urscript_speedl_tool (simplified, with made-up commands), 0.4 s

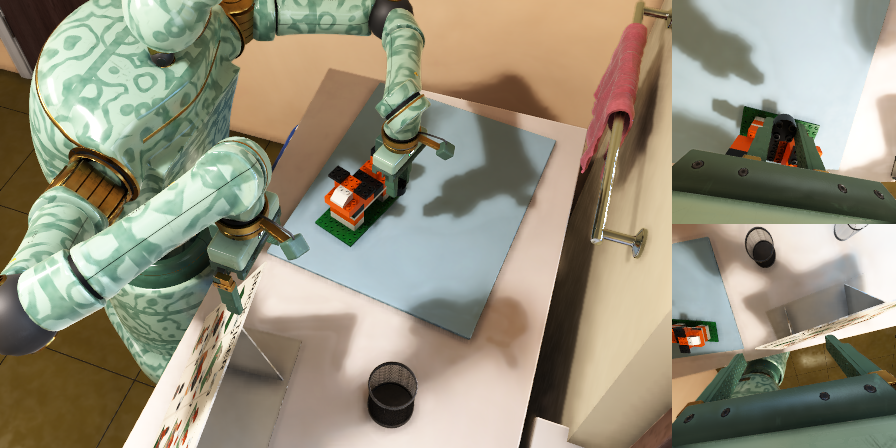R -133 816 501, 0 100 0, -38 0 -92, 110. L 94 1043 831, 1 100 0, -60 0 -80, 30. Base. Camera 1868, -2 82 58, 100 2 0

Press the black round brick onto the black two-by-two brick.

right: speedl(in_tool([0.000, 0.000, 0.000, 0.00, 0.00, 0.00]), a=5)
right: rq_move(0)
left: speedl(in_tool([-0.152, -0.114, -0.095, -0.01, -0.01, 0.09]), a=5)
left: rq_move(255)
set_base([0.000, 0.000, 0.000])
